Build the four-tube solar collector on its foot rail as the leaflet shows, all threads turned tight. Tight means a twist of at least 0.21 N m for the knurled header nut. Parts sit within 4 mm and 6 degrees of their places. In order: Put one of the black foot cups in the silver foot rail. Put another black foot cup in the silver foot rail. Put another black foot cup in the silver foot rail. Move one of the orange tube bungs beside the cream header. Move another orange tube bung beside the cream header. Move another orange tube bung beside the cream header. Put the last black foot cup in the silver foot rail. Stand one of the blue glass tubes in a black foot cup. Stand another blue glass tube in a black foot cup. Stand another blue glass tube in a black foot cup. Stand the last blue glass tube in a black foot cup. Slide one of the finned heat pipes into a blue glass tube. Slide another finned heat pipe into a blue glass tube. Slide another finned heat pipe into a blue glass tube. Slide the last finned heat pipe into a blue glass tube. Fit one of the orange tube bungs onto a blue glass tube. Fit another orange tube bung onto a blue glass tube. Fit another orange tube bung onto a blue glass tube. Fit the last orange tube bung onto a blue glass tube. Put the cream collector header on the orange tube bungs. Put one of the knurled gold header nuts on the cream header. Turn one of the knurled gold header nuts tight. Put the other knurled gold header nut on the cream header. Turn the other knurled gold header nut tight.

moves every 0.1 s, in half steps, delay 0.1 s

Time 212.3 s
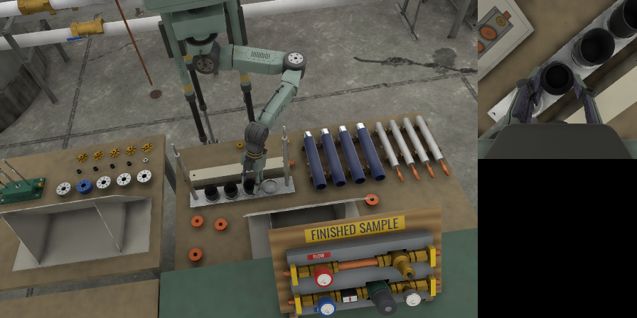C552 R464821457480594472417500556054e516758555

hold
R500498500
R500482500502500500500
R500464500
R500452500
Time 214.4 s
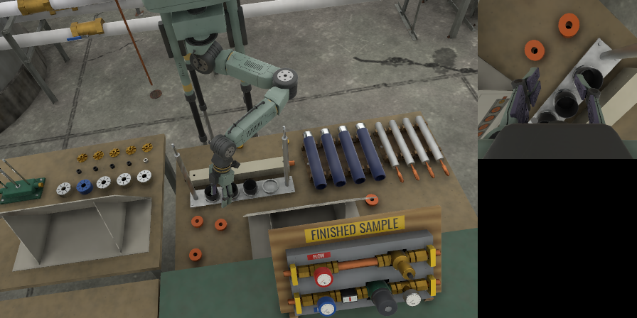C552 R433811437479596479431501573063e504750519

R422512449503514496500
R427510454503512496500
R442508464503508496500
R459506474
R482502486
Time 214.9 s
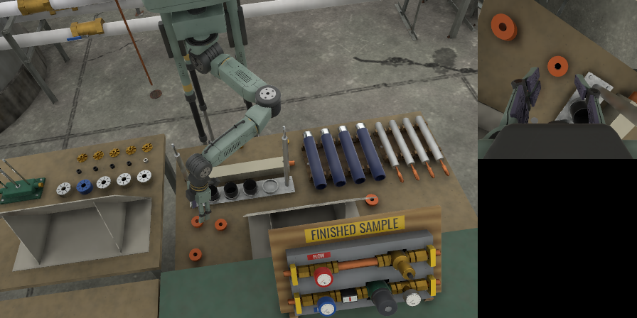C552 R413814425480597486441500581063e487751500

R495500495498500500500
hold
R500500500
hold
hold
R500526500500502500500e498510500
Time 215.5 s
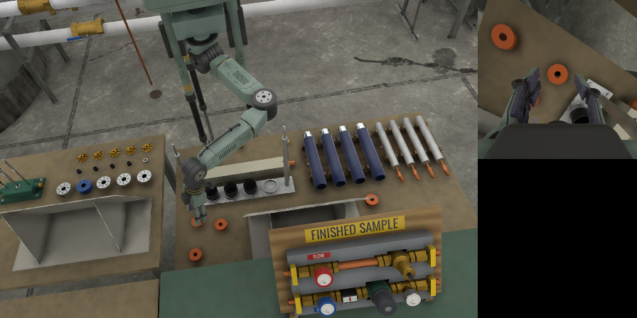C552 R411814423481597485441501581063e485752498

R500552500e496520499
R500560500e498526502
R500546502e498522502
R500526502
hold
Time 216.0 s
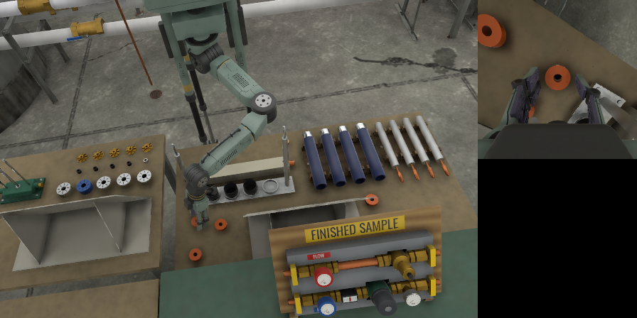C552 R411825423480597486442500581063e484756498

hold
R500500500500500500473
hold
hold
hold
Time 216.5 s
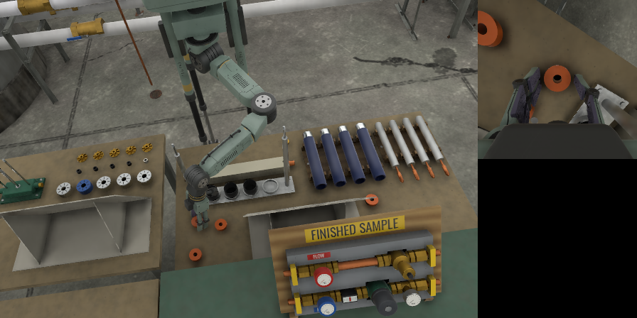C552 R411826423480597485442500581058e484757498

hold
hold
hold
hold
hold
